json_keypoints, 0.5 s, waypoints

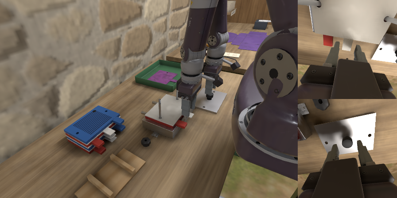R 294 -258 886, -1 0 -100, 1 -100 0, 50. L 312 -51 900, 0 0 -100, 0 -100 0, 41. Base. Camera 109 478 1324, 49 -67 -56, -83 -55 -6
{"right": {"points": [295.3, -257.6, 1006.2, 294.0, -222.4, 886.2, 294.7, -292.6, 886.1]}, "left": {"points": [311.6, -50.7, 1020.3, 311.8, -81.1, 900.2, 311.6, -20.0, 900.3]}, "base": [0.0, 0.0, 0.000]}

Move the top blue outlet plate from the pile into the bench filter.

{"right": {"points": [294.7, -257.4, 1006.4, 293.4, -222.3, 886.4, 294.1, -292.5, 886.4]}, "left": {"points": [349.6, -22.8, 1108.8, 348.7, -53.0, 988.7, 348.5, 8.1, 988.8]}, "base": [0.1, 0.0, 0.000]}
